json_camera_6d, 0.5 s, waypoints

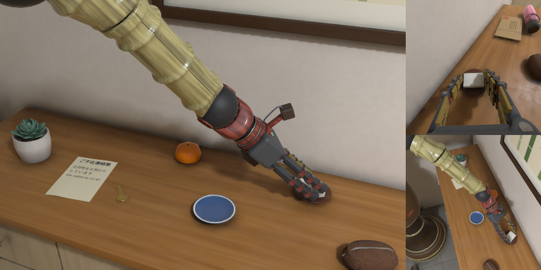R 227 95 893, 73 54 43, 12 51 -85, 58. Camera 583, 0 -85 -52
{"arm": {"position": [0.227, 0.095, 0.893], "rotation": [0.675, -0.670, -0.310, 0.121, 0.515, -0.849], "gripper": 0.058}}

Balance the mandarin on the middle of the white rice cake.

{"arm": {"position": [0.226, 0.090, 0.890], "rotation": [0.675, -0.670, -0.310, 0.122, 0.516, -0.848], "gripper": 0.074}}
